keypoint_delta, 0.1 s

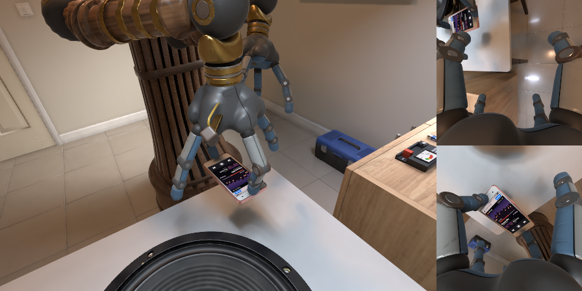R -1 310 375, 0 100 1, -54 -1 84, 114, tips 0 -70 178, 119 0 176, 1 63 178, -116 0 177. L 60 288 615, -20 84 -50, -93 1 37, 195, tips 0 110 179, 110 0 179, 0 -110 179, -110 0 179. Camera 460, -5 56 82, 100 8 0

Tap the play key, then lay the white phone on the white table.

R499554501493500512509501487t500529494i500500500m500457485r500500500 L511496531499500502498503501i500500500
